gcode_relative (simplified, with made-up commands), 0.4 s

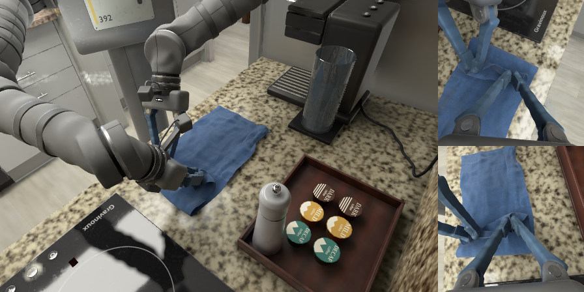R 609 14 31, -27 52 -81, 89 45 0, 1. L 527 -35 32, 44 -32 -84, -72 -68 -12, 1. Camera 987 -74 521, -65 26 -72, 41 91 -4

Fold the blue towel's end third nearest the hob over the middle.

T1 G91 G1 X0.0 Y0.0 Z1.5 A0.0 B0.0 C0.0 S25.6
T2 G91 G1 X0.0 Y0.0 Z1.5 A0.0 B0.0 C0.0 S25.9
